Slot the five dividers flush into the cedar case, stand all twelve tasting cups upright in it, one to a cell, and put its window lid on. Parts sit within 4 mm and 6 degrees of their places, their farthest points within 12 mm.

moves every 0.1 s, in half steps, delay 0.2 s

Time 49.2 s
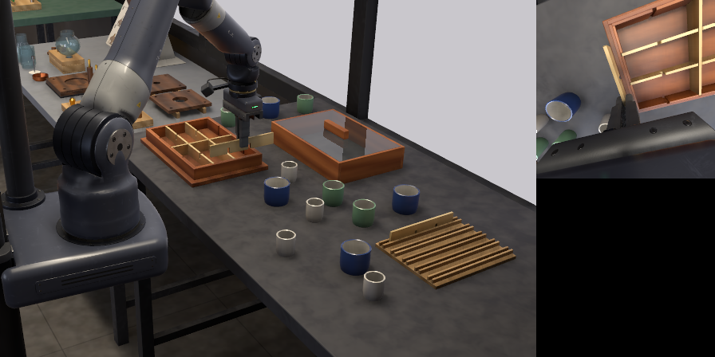C526 R484677657500600499449501586004e453563603

R453514533
R477522515
R492514503
R498504499
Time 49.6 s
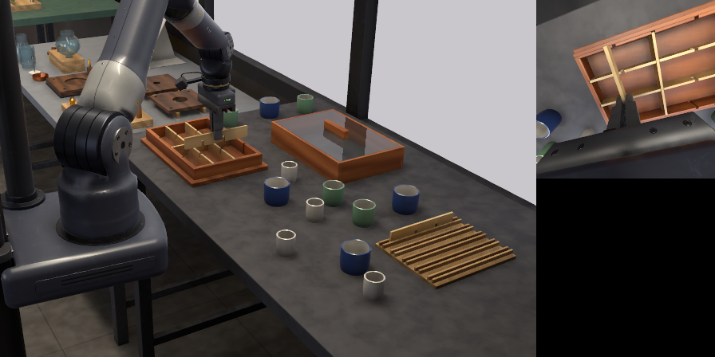C526 R472680667500600499449501586004e448566609

hold
hold
hold
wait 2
R500500496
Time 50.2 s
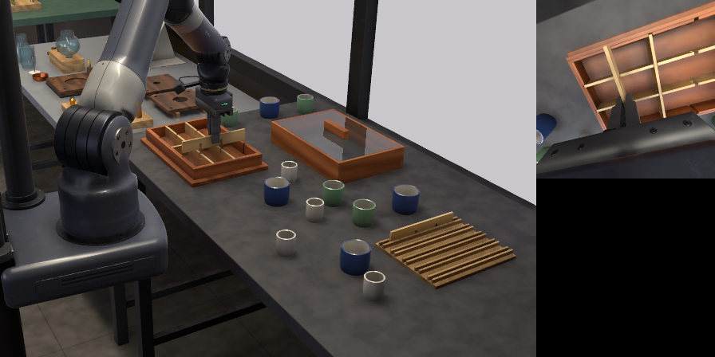C526 R471681667500600500449500586004e448566609

R503508493
R504514491
R502512494
R499506497
R498502499
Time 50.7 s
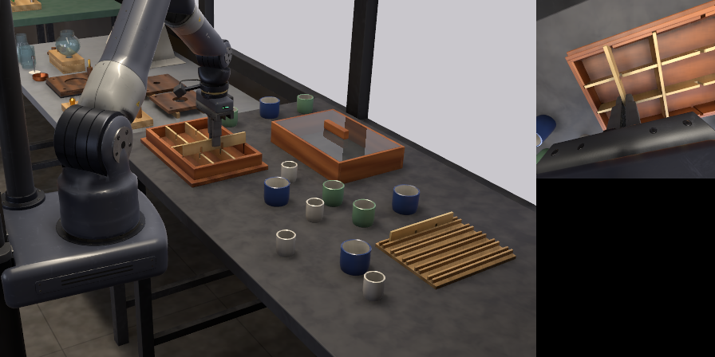C526 R472683666500600500449500586004e449567610

R497502501
R497502503502500501500
R497502503
R498504499
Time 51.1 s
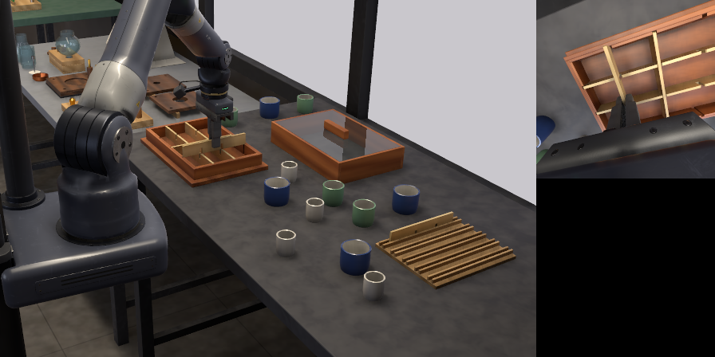C526 R471684667500600500449500586004e449567610

R501504496
R501508496
R501508496
R499506497
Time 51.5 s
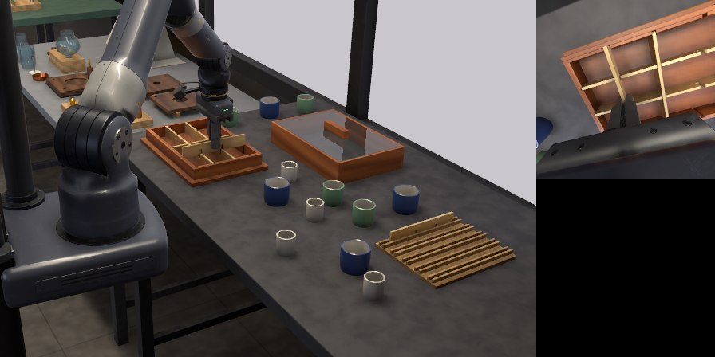C526 R471685667500600500449499586004e449568610

hold
hold
hold
hold
R501504498
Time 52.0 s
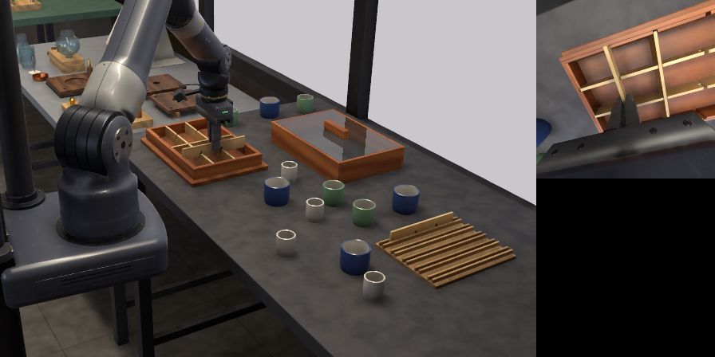C526 R471686667500600500449500586004e449568611

R499516497
R499528497
R499530497
R499526497
R499514497500500500500
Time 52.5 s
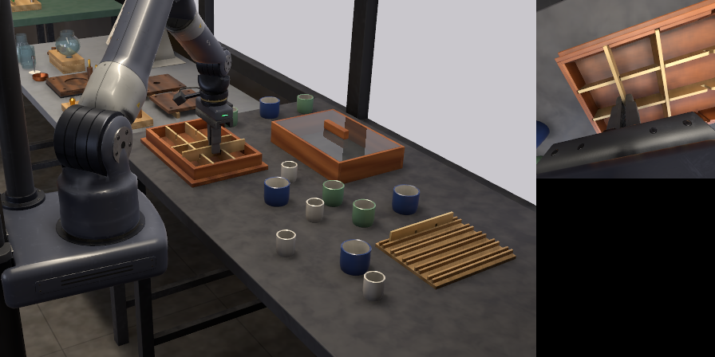C526 R471690667500600500449500586004e450571613

hold
hold
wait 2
R499506497500500500518
R499502497
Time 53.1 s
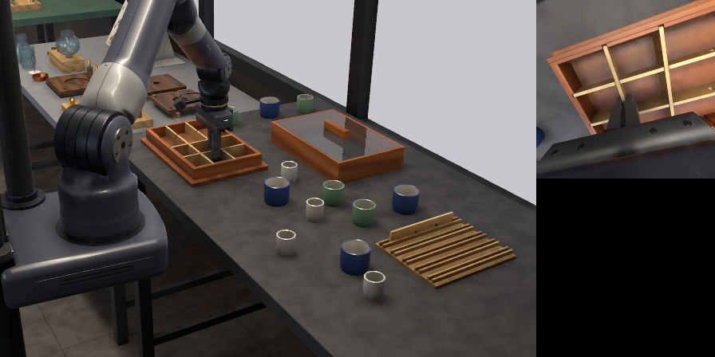C526 R471691667500600500449500586004e450571613

R501498498
hold
R500490496
R499466497
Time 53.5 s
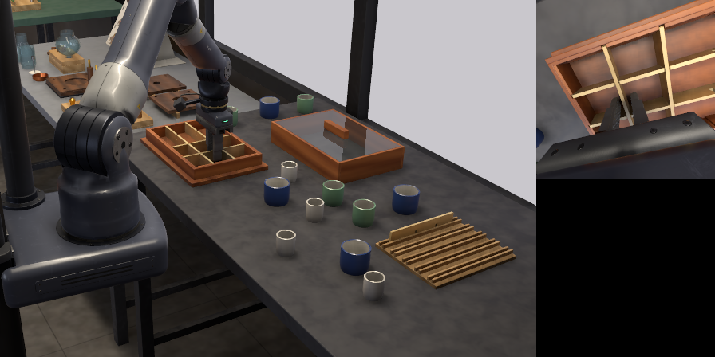C526 R471692667500600500449500586022e450571613

R507444494
R532450474
R559468452
R577486440
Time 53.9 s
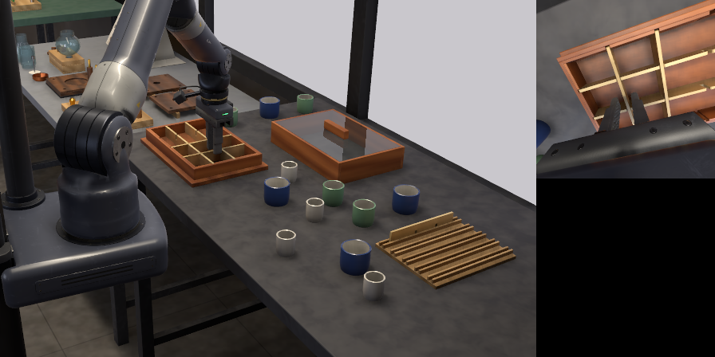C526 R474683665500600500449500586022e450566608

R582496433
R585500430
R585498432
R586498433
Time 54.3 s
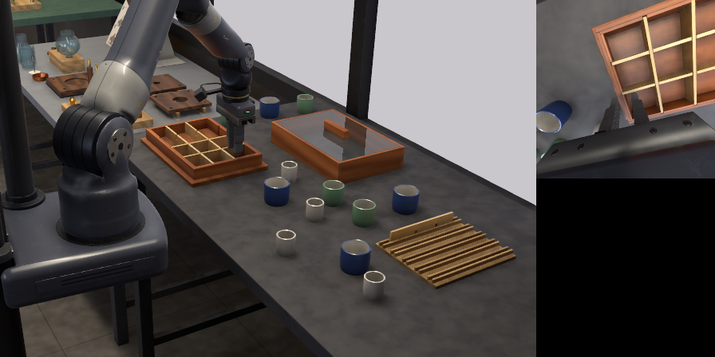C526 R489682653499600500449499586022e459564601

R585500432
R585500432
R585498432
R585498432
